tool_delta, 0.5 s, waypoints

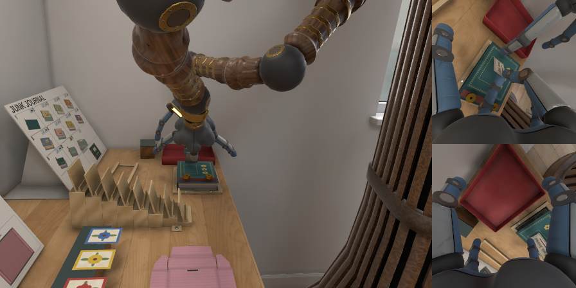R -93 333 1103, -2 99 14, 12 14 -98, 195, tips 0 -109 179, 109 0 178, -1 109 179, -109 0 178. L -49 332 935, -1 75 66, -3 -66 75, 0, tips 0 8 178, 128 0 171, 0 -9 178, -128 0 171. Base. Camera 434, 2 30 95, 100 -6 0

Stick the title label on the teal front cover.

R500500500t500500500i500500500m500500500r500500500 L502473514509495498500t500498499i499500500m500504498r500500500 B500500500
